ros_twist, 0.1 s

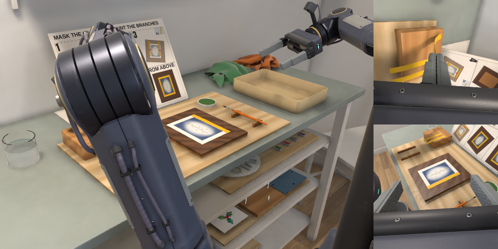R 529 -259 223, 11 91 -41, 99 -12 0, 110. L 542 274 153, 58 20 -79, 75 25 61, 0. Base. Camera -265 373 506, 81 -37 -45, -41 -91 3

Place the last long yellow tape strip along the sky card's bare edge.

right_twist: {linear: {x: 0.000, y: 0.000, z: 0.000}, angular: {x: 0.00, y: 0.00, z: 0.00}}
right_gripper: {position: 0.110}
left_twist: {linear: {x: 0.013, y: 0.002, z: 0.021}, angular: {x: 0.00, y: 0.00, z: 0.00}}
left_gripper: {position: 0.000}
cmd_vel: {linear: {x: 0.000, y: 0.000}, angular: {z: 0.00}}
